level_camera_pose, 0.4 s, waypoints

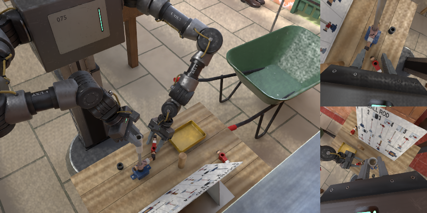R -59 786 501, 52 85 -8, -15 0 -99, 22. L -10 1051 639, -36 85 -38, -72 0 69, 46. Base. Camera 1169, 2 77 64, 100 -2 0
R485696375552585492485500401022 L498763410464585462428500569046 B500500500

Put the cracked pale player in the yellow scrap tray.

R488698359552585492484500401000 L497763401455583467441500581046
